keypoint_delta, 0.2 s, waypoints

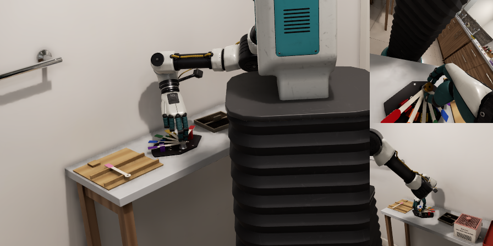R -81 789 1818, 0 100 -1, 17 -1 -99, 31, tips 15 24 124, 24 70 126, 7 70 125, -10 41 66, -21 39 59. Base. Camera 840, -3 38 92, 100 9 0

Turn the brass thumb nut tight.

R500500500502500490498500510t500505500i500494500m500495500r500500500l500500500 B500500500
